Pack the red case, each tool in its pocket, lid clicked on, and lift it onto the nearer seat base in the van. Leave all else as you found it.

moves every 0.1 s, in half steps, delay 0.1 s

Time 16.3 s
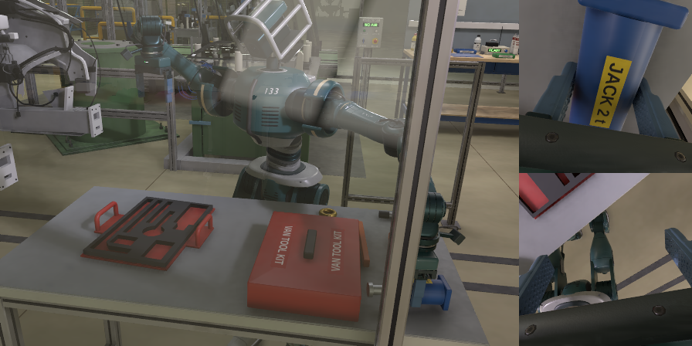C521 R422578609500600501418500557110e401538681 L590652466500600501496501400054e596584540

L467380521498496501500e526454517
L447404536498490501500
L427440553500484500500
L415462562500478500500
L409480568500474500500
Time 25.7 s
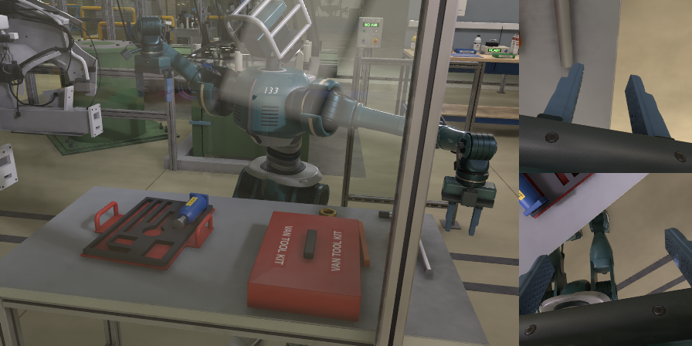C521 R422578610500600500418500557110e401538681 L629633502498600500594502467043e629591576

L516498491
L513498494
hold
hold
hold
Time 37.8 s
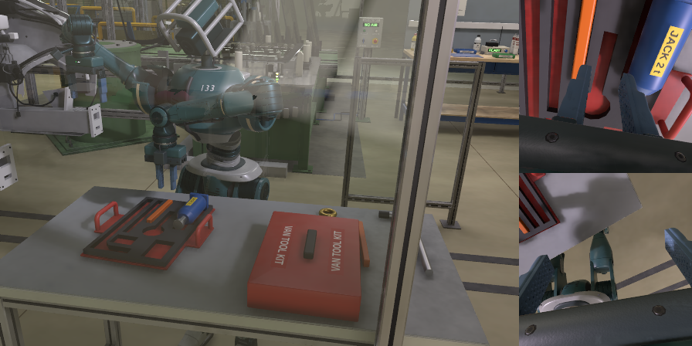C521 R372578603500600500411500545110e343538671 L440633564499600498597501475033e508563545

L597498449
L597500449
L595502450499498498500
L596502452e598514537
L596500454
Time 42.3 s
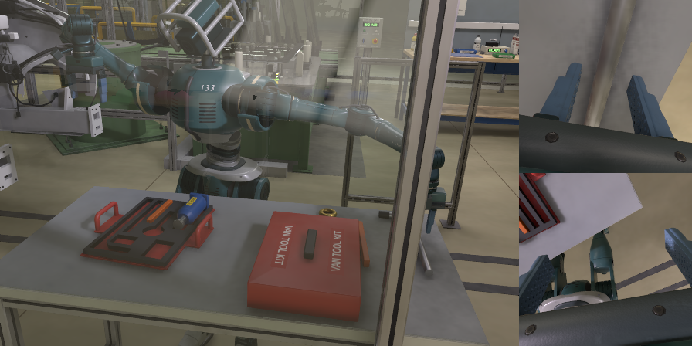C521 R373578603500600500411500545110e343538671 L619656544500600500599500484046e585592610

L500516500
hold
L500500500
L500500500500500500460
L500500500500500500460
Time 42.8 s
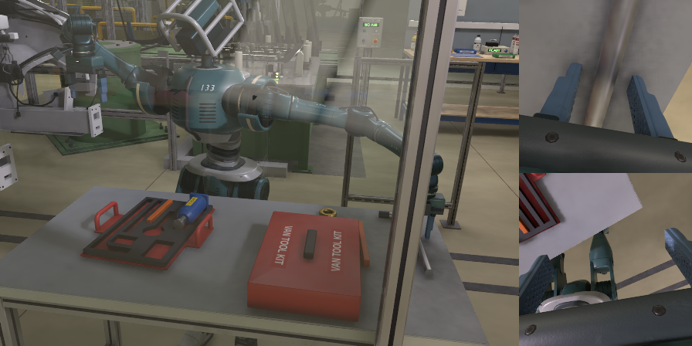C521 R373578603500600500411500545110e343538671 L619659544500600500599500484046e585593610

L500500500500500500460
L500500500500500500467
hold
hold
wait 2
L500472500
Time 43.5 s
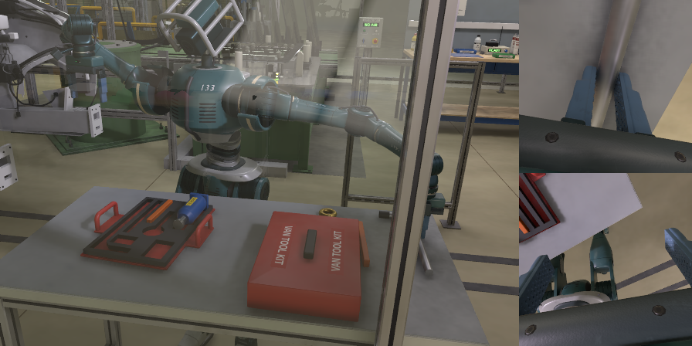C521 R373578603500600500411500545110e343538671 L619659544500600500599500484020e585593610

L499442498
L495412497e502486508
L487394500500502500500e502488508
L462398500501508502500e502490512
L433418501501516502500e503494516
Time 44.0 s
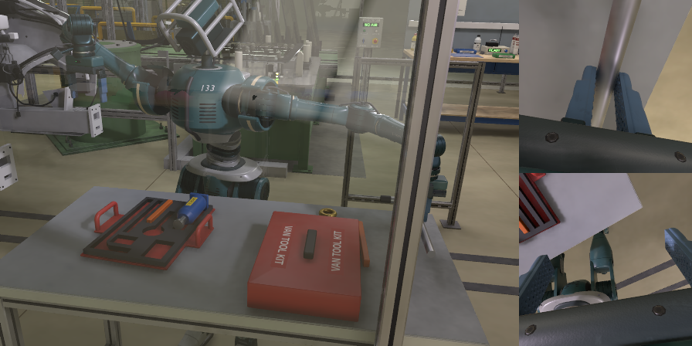C521 R373578603500600500411500545110e343538671 L618643543500600500599499484020e585590612

L411450500500524500500e502500525
L399476501500532500500e501504523
L403492500501536502500e501496516
L414498501501538502500e502486512
L420500501501540502500
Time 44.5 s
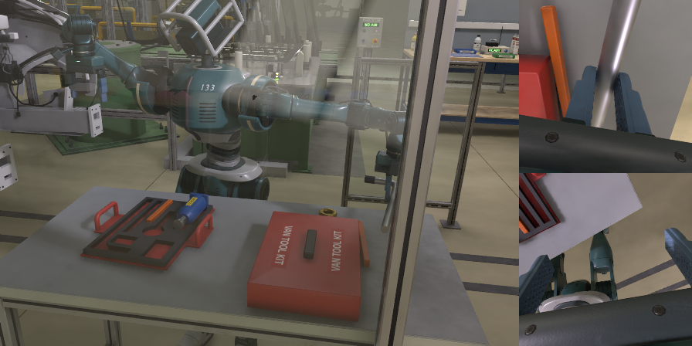C521 R373578603500600500411500545110e343538671 L596631543501600500592499461020e586589617

L420498501501540502500
L422498500501538502500
L423498502501538502500
L425498502501538502500
L425498502501538502500e498504482
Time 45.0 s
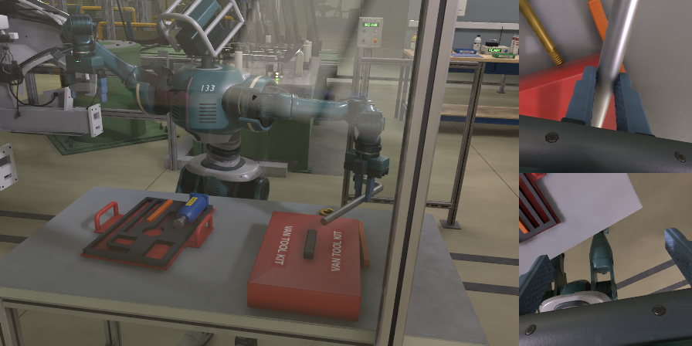C521 R373578603500600500411500545110e343538671 L575631544501600500572499431020e586587617

L424498500501538502500
L424496500501538502500
L423498502501538502500
L425498502500538500500
L425498502500538500500
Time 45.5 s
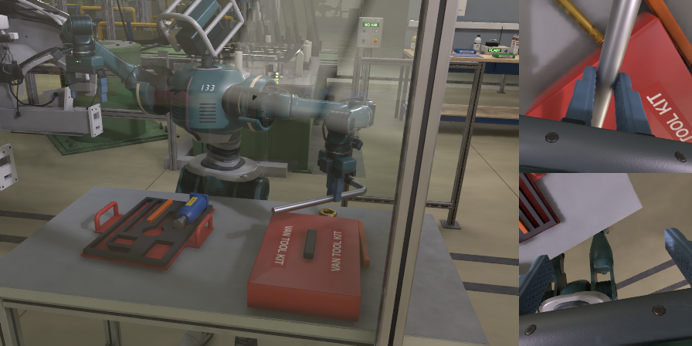C521 R373578603500600500411500545110e343538671 L555631544500600500543500410020e585587612

L424496500501538502500e493500458
L424496500501538502500e491500454
L425498502500538500500e488496451
L425498502500538500500
L424496500501538502500
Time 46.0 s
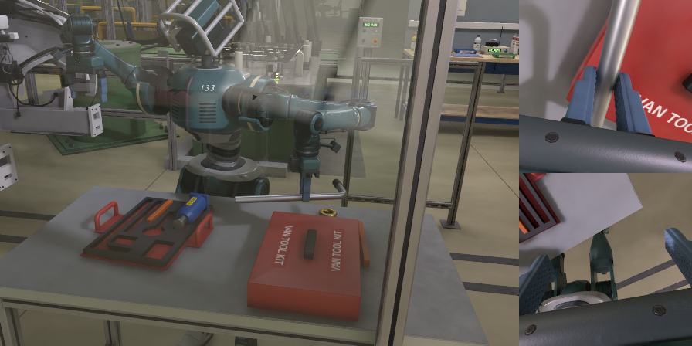C521 R373578603500600500411500545110e343538671 L535631544501600500509500400020e583585600

L425498502501538502500
L425498502501536502500
L425498502500536500500
L427496501500538500500
L426496499500538500500
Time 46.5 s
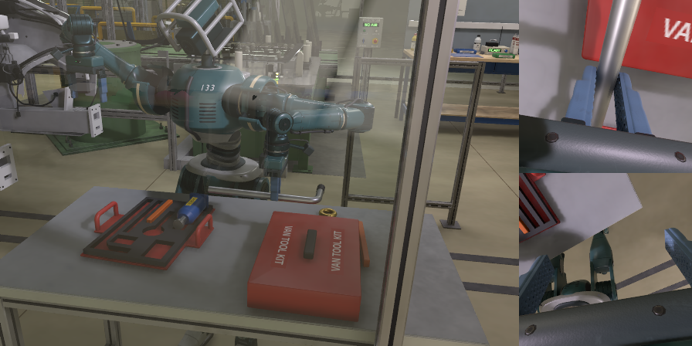C521 R373578603500600500411500545110e343538671 L515631544500600500474500403020e577583585

L424498500501538502500
L424498500501538502500
L425498502500538500500
L425498502500538500500e445488442
L427498501500538500500e442486445
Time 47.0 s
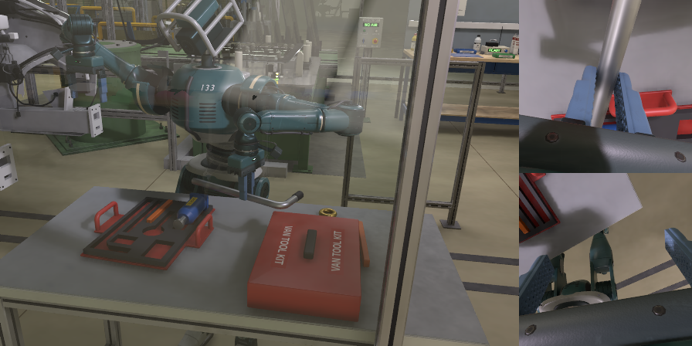C521 R373578603500600500411500545110e343538671 L495631544501600500442500419020e566581568

L426496499501538502500e437486449
L425496502501538502500
L425498502500538500500
L425498502500538500500
L426498499500536500500
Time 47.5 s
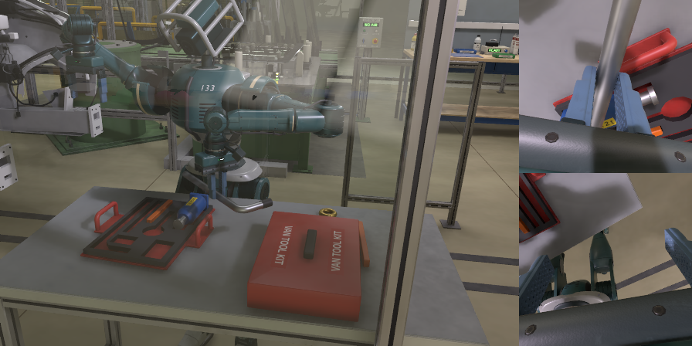C521 R373578603500600500411500545110e343538671 L474631544500600500417500445020e549578554

L426496499500536500500
L424496500501538502500
L425498502501538502500
L425498502500538500500
L425498502498538501500
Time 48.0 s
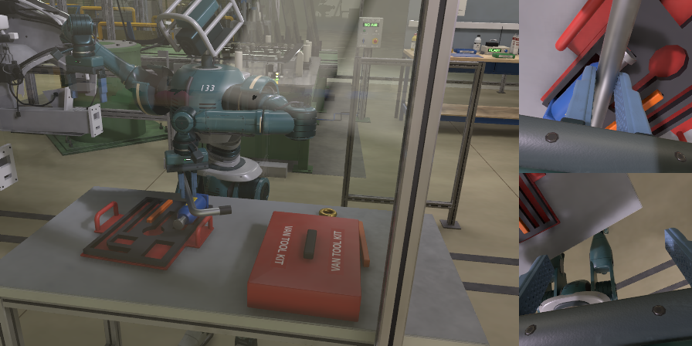C521 R373578603500600500411500545110e343538671 L454631544500600500403500477020e529578546

L422496500498538501500
L416498500500536500500e415494492
L405498500500534500500e406494497
L395498501501532502500e398496504
L391504502501524502500
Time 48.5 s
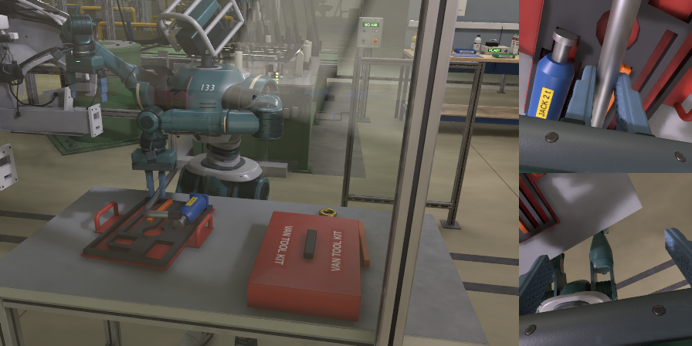C521 R373578603500600500411500545110e343538671 L432631544501600500401501512020e507577543

L395514501498514501500
L414540501498506501500
L439562501
L468566500
L489554499
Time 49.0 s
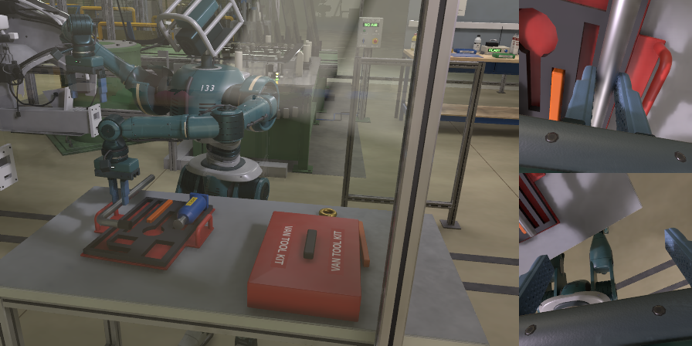C521 R372578603500600500411500545110e343538671 L407640545500600500403500525020e483582547

L499532498
hold
hold
hold
hold
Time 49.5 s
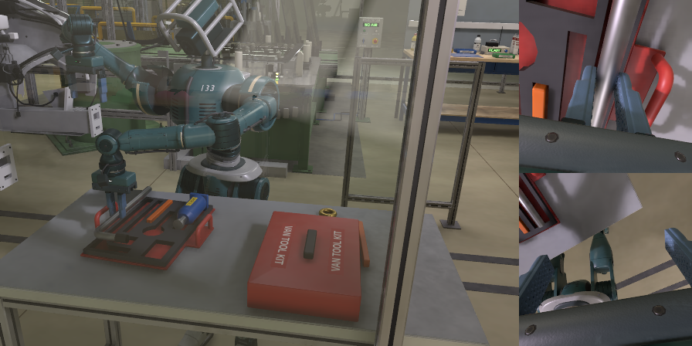C521 R373578603500600500411500545110e343538671 L406648545500600500403500524020e481586548

L503504501
L501512504498502501500
L501522504
L500524500
L500522500
L500516500
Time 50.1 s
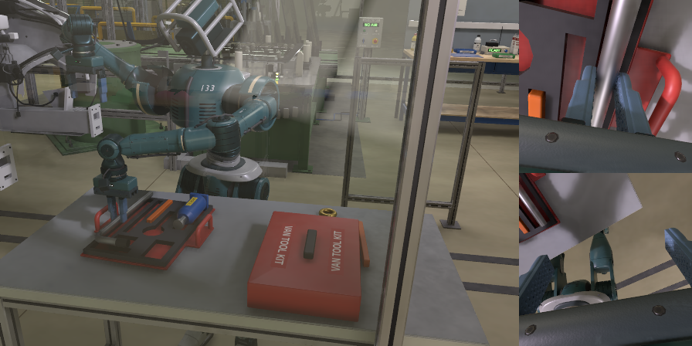C521 R373578603500600500411500545110e343538671 L406652545499600499403500525020e481588548

L500512500
L500508500
hold
hold
L501502502500500500510
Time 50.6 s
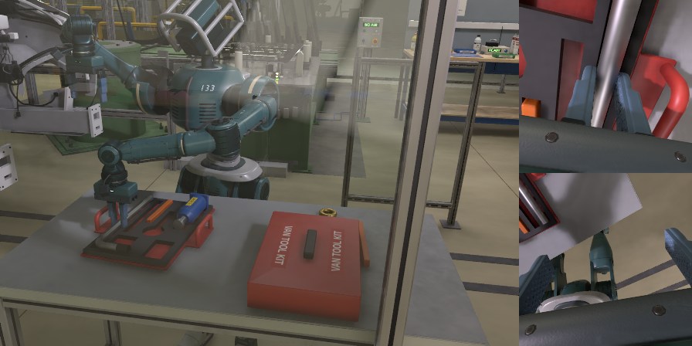C521 R373578603500600500411500545110e343538671 L406655545499600499403500525020e481590548

L501502502500500500508
hold
hold
L500488500
L500462500
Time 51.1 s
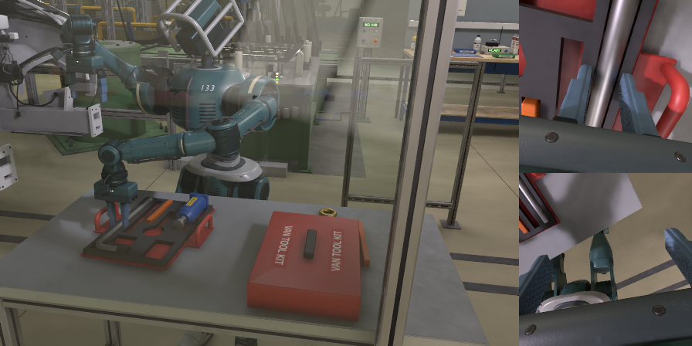C521 R373578603500600500411500545110e343538671 L406655545499600499403500525028e481590548

L504432499
L511412496500498500500
L532414494500490500500
L561432493502478499500
L577458490502470499514
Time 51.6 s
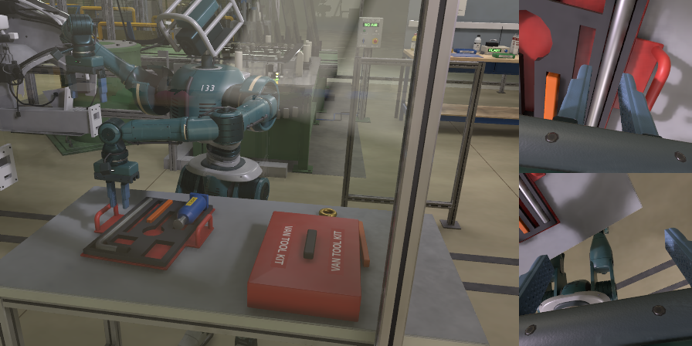C521 R372578603500600500411500545110e343538671 L409638545499600499402499522028e485581546

L575482490500466500500
L567496493500462500500
L559502493502462499500
L556500492502462499500
L555500495499462498500
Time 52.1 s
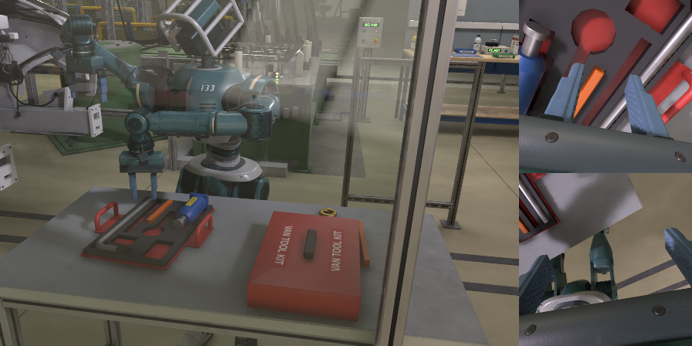C521 R373578603500600500411500545110e343538671 L428633542499600499400499491042e503578543

L555500495499462498500
L555502495502462499500
L556500492502462499500
L554500493500462500500e553490508
L554500493499464498500e549490509
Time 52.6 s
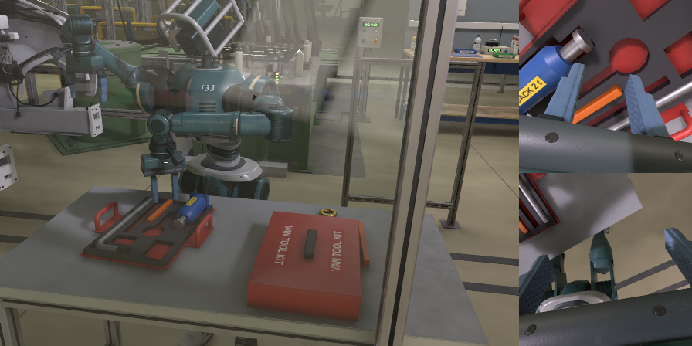C521 R373578603500600500411500545110e343538671 L442633541499600499410499457042e518578543

L555498495499464498500
L555500495500462500500
L554500493500462500500
L554500493502462499500
L555500495502462499500
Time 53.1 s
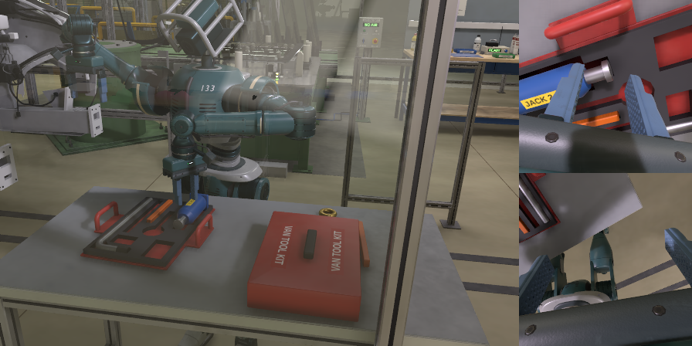C521 R373578603500600500411500545110e343538671 L457633539500600499430499428042e532577547

L555500495500462500500
L555500495499462498500
L555500495499464498500
L556500496500464500500
L556498496500462500500
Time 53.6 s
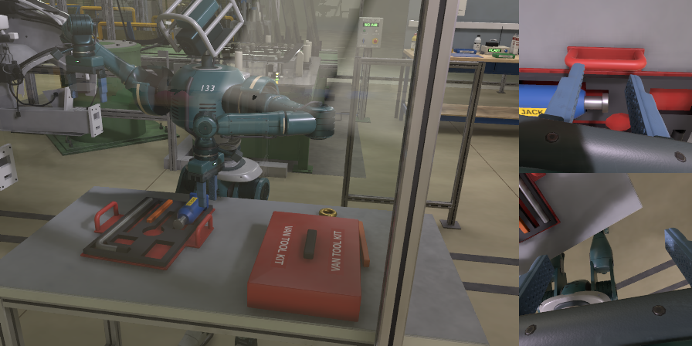C521 R373578603500600500411500545110e343538671 L472633537500600499459499409042e546578552

L556498498500462500500
L555500501499462498500
L556500503499462498500
L554500503500462500500
L554500505500464500500
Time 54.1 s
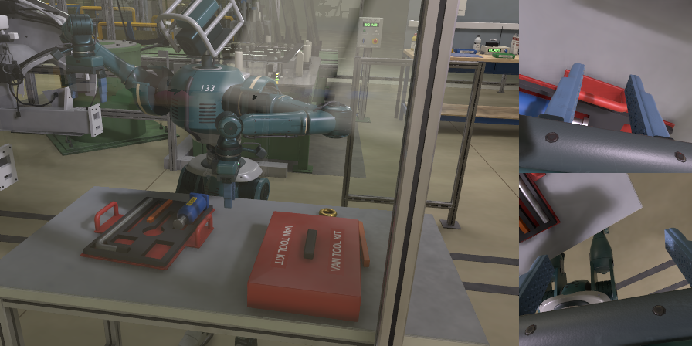C521 R373578603500600500411500545110e343538671 L487633537501600499494499400042e558580561

L555500507502464499500
L556500509502462499500
L554500510500462500500
L554500512499462498500
L553500514499462498500
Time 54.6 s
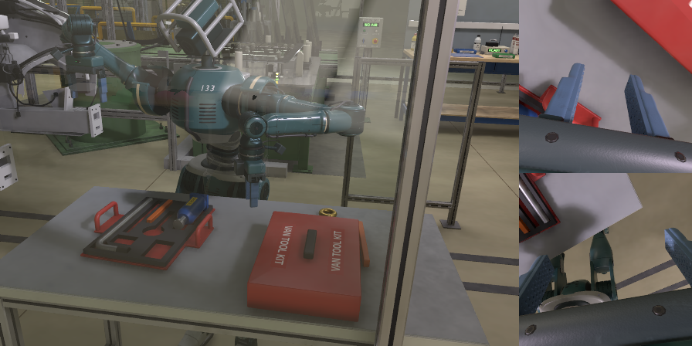C521 R373578603500600500411500545110e343538671 L502633539500600500528500404042e569582572

L553500514500462500500
L552500517500464500500
L552500519502464499500
L551500521502462499500
L551500521500462500500
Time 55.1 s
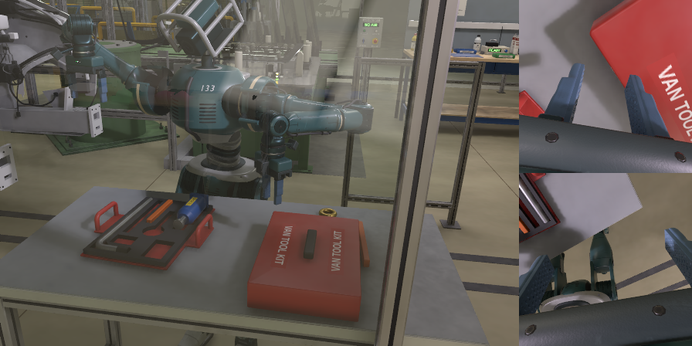C521 R373578603500600500411500545110e343538671 L516633543501600500559500419042e578583585

L552500523499462498500
L550500524499462498500e519512557
L548500524500464500500e517514560
L549500526500464500500e512512557
L549500528502462499500e514510561
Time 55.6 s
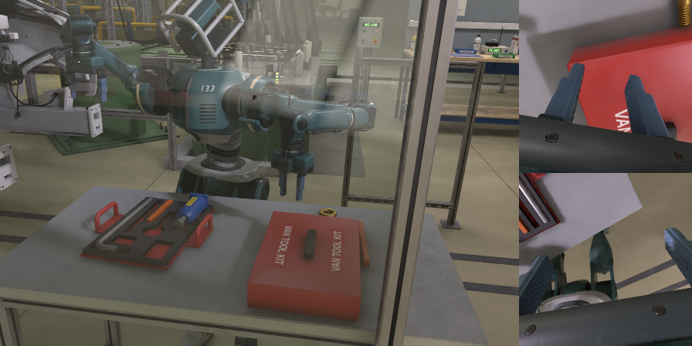C521 R373578603500600500411500545110e343538671 L529632550501600500584499445042e583586601

L549500528502462499500e509510558
L556500530500462500500e505510568
L567500537499462498500e503512579
L578502544499468498500e498508589
L585506546500476500500e495492601
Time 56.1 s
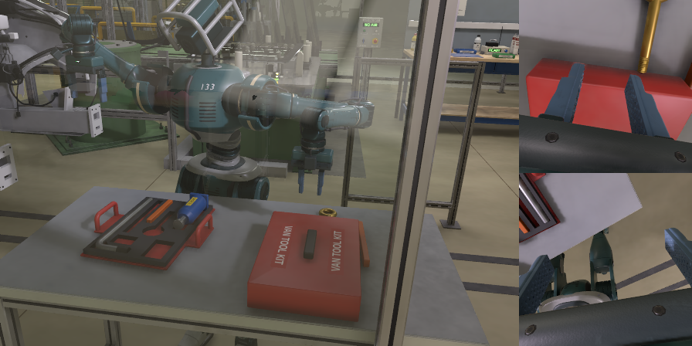C521 R373578603500600500411500545110e342537671 L544633558501600500597500477042e586589619

L572518540500486500500e492484585
L544534524
L518534509
L505518503
hold
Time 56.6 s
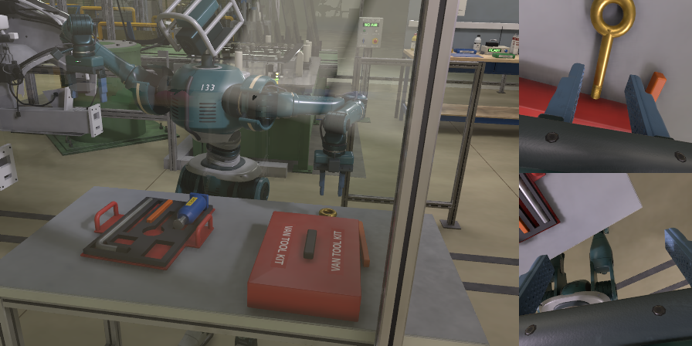C521 R373578603500600500411500545110e343538671 L559638566500600501599500489042e584587636

hold
L499518498500498500500
L499540498
L500552500498498501500e498508501
L500556500498498501500e498512501
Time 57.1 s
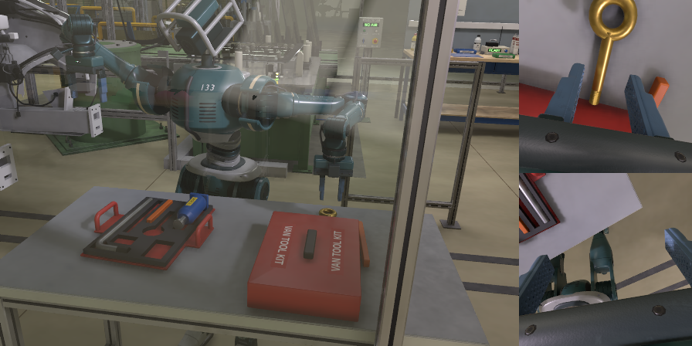C521 R373578603500600500411500545110e343538671 L559643566501600501599499490042e584587636

L500556500
L500554500
L501544502
L500532500
L500516500
